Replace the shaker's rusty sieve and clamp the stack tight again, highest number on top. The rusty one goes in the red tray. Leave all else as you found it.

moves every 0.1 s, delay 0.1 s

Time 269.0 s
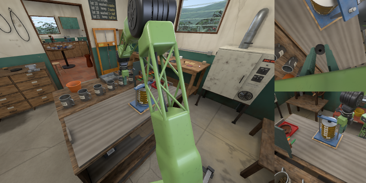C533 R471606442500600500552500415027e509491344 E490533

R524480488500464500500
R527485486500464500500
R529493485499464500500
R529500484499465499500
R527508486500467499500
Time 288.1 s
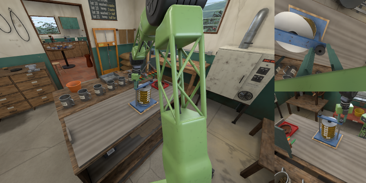C533 R495611430500600500479500402037e520485336 E490533

R500500500500461500500
R500500500500461500500
R500500500500461500500
R500500500500461500500
R500500500501461500500
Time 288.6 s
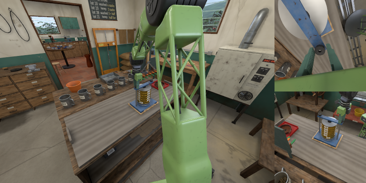C533 R495611430500600500552500414037e520485336 E490533

R500500500501461500500
R500500500500461500500
R500500501500467500500
R500500500500483500500
hold
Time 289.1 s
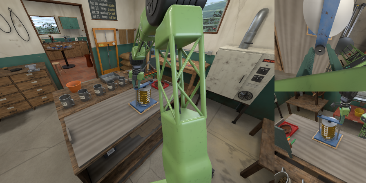C533 R495611430500600500594500465037e520485336 E490533

hold
R500500500500500500463
hold
hold
hold
hold
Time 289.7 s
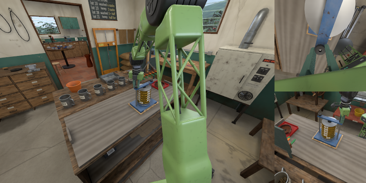C533 R495611430500600500594500466027e520485335 E490533

hold
R501500500500501500500
R501500500500514500500
R501500500500530500500
R501500500500538500500
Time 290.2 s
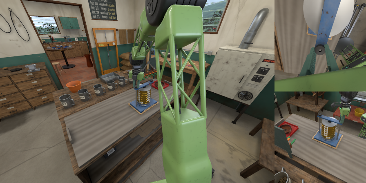C533 R495611430500600500591500458027e520485336 E490533

R501500500500539500500
R501500500500539500500
R501500500500540500500
R501500500500540500500
R501500500500540500500
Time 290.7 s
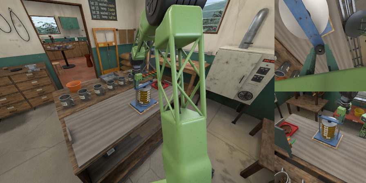C533 R495611430500600500532500405027e520485336 E490533

R501500500500540500500
R501500499500540500500
R501500499500540500500
R501500499500540500500
R501500499500540500500
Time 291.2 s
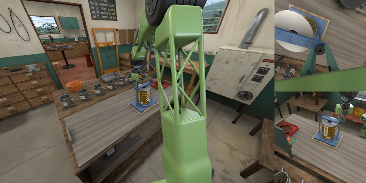C533 R495611430500600500458500409027e519485336 E490533

R501500499500540500500
R501500499500540500500
R501500499500539500500
R501500499500539500500
R501500499500540500500
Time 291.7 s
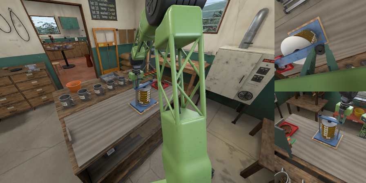C533 R495611430500600500408500462027e519485336 E490533

R501500499500540500500
R501500499500540500500
R501500499500540500500
R500500499500540500500
R500500499500540500500
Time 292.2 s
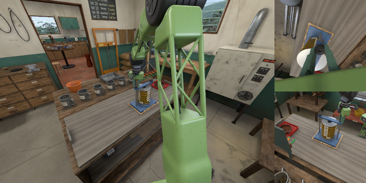C533 R495611430500600500407500536027e519485336 E490533

R500500499500540500500
R500500499500540500500
R500500499500540500500
R500500499500539500500
R500500499500539500500
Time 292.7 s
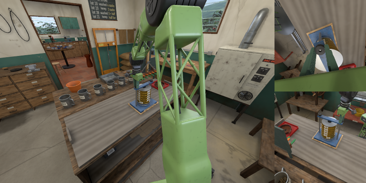C533 R495611430500600500450500587027e519485336 E490533

R500500499500540500500
R500500499500540500500
R500500499500540500500
R500500499500539500500
R500500500500539500500
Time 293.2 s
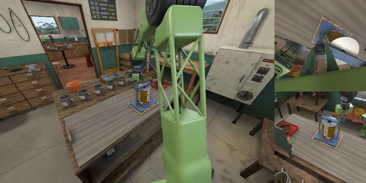C533 R495611430500600500523500597027e520485336 E490533

R500500500500540500500
R500500500500540500500
R500500500500539500500
R500500500500531500500
R500500500500516500500
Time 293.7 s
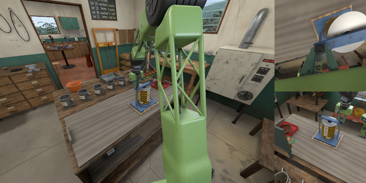C533 R495611430500600500587500550027e520485336 E490533

hold
hold
R500500500500500500510
hold
hold
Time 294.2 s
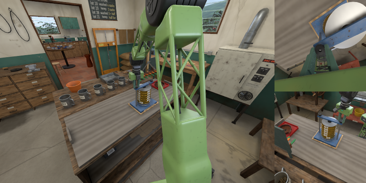C533 R495611430500600500591500542027e519485336 E490533

hold
R500500500500498500500
R500500500500484500500
R500500500500469500500
R500500500500463500500
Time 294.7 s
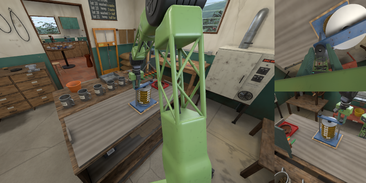C533 R495611430500600500582500557037e519485336 E490533

R500500500500461500500
R500500500500461500500
R500500500500461500500
R500500500500461500500
R500500500500461500500
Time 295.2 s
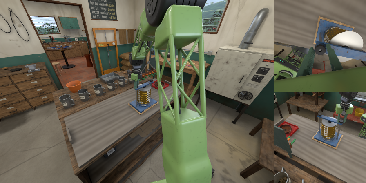C533 R495611430500600500521500598037e519485336 E490533

R500500500500461500500
R500500500500461500500
R500500500500461500500
R500500500500461500500
R500500500500461500500
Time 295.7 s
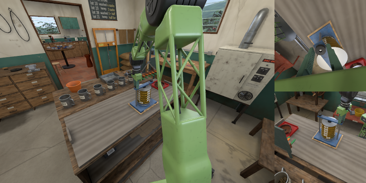C533 R495611430500600500448500586037e519485336 E490533

R500500500500461500500
R500499500500461500500
R500499500500462500500
R500500500500462500500
R500501500500461500500
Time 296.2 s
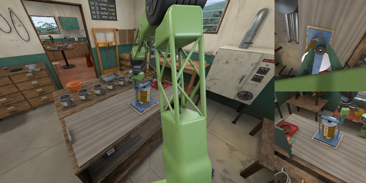C533 R495611430500600500406500534037e520485336 E490533

R500500500500461500500
R500500500500461500500
R500500500500461500500
R500500500500461500500
R500500500500461500500
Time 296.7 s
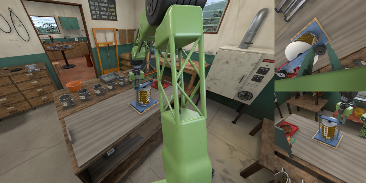C533 R495611430500600500411500454037e520485336 E490533

R500500500500461500500
R500500500500461500500
R500500500500461500500
R500500500500461500500
R500500500500461500500
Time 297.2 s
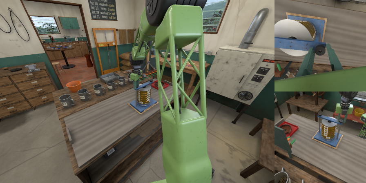C533 R495611430500600500460500408037e520485336 E490533

R500500500500461500500
R500500500500461500500
R500500500500461500500
R500500500500461500500
R500500500500462500500
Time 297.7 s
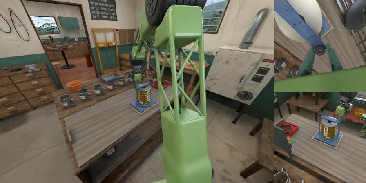C533 R495611430500600500541500409037e520485336 E490533

R500500500500462500500
R500500500501461500500
R500500500501461500500
R500500500500470500500
R500500500500486500500
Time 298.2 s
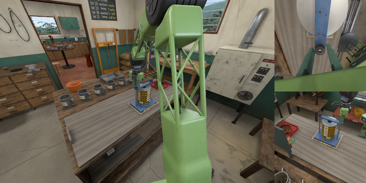C533 R495611430500600500589500455037e520485336 E490533

hold
R500499500500500500500
hold
R500501500500500500463
hold
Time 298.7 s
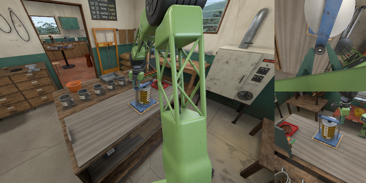C533 R495611430500600500594500466037e520485336 E490533

R500500500
hold
hold
hold
R501499500500509500500
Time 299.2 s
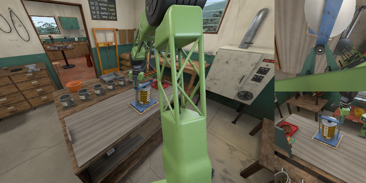C533 R495611430500600500594500466027e520485336 E490533

R501499500500525500500
R501499500500536500500
R501499500500540500500
R501499500500540500500
R501499500500539500500
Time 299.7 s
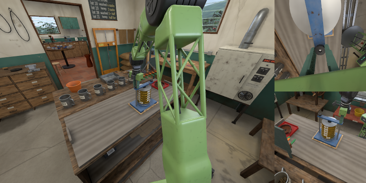C533 R495611430500600500568500427027e520485336 E490533

R501499500500540500500
R501499500500540500500
R501499500500540500500
R501499499500540500500
R501499499500540500500
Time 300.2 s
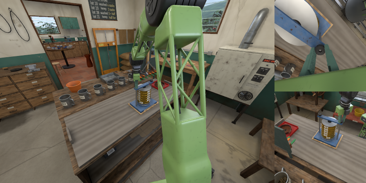C533 R495611430500600500492500400027e519485336 E490533

R501499499500540500500
R501499499500539500500
R501499499500539500500
R501499499500540500500
R501499499500540500500
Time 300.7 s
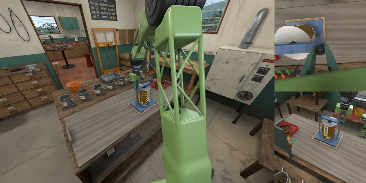C533 R495611430500600500426500433027e519485336 E490533

R501499499500540500500
R501499499500540500500
R501499499500540500500
R501499499500540500500
R501499499500540500500
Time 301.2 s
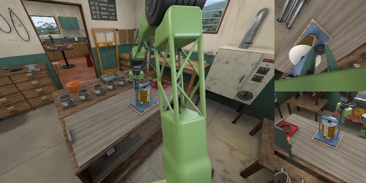C533 R495612430500600500400500502027e519485336 E490533

R500499499500540500500
R500499499500539500500
R500499499500539500500
R500499499500540500500
R500499499500540500500
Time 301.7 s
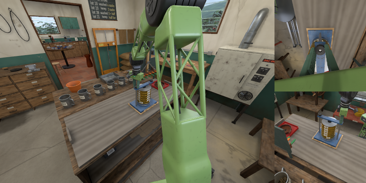C533 R495612430500600500423500564027e519485336 E490533

R500499499500540500500
R500499499500540500500
R500499499500540500500
R500499499500539500500
R500499499500539500500
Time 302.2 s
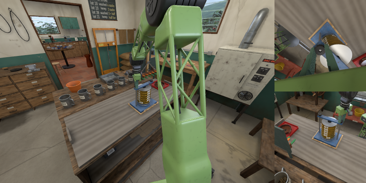C533 R495612430500600500496500600027e520485336 E490533

R500499499500540500500
R500499499500540500500
R500499500500540500500
R500499500500540500500
R500499500500539500500
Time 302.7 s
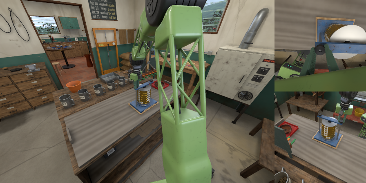C533 R495612430500600500566500575027e520485336 E490533

R500499500500535500500
R500499500500521500500
hold
hold
hold
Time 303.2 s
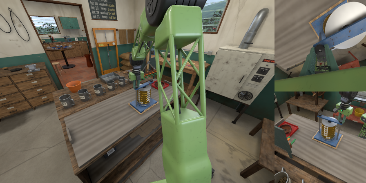C533 R495612430500600500590500543027e519485336 E490533

hold
hold
R500498500
hold
hold
R500498500500500500510
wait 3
R500501500500496500500
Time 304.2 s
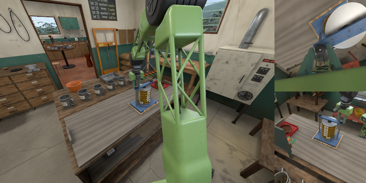C533 R495611430500600500590500543037e520485336 E490533

R501500500500482500500
R500500500500468500500
R500500500500462500500
R500500500500461500500
R500500500500461500500
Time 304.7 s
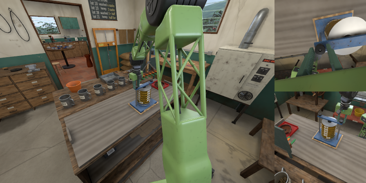C533 R495611430500600500559500580037e520485336 E490533

R500500500500461500500
R500500500500461500500
R500500500500461500500
R500500500500461500500
R500500500500461500500
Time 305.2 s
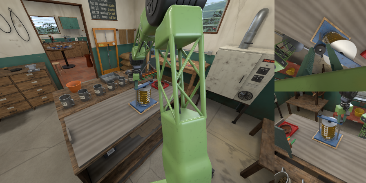C533 R495611430500600500496500600037e520485336 E490533

R500500500500461500500
R500500500500461500500
R500500500500461500500
R500500500500461500500
R500500500500461500500
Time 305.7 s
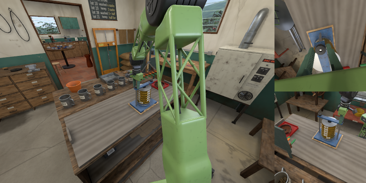C533 R495611430500600500423500564037e520485336 E490533

R500500500500461500500
R500500500500462500500
R500500500500462500500
R500500500500461500500
R500500500500461500500
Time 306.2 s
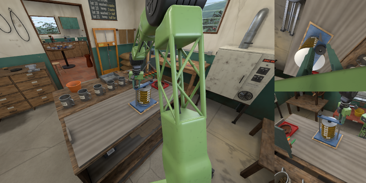C533 R495611430500600500400500494037e520485336 E490533

R500500500500461500500
R500500500500461500500
R500500500500461500500
R500500500500461500500
R500500500500461500500
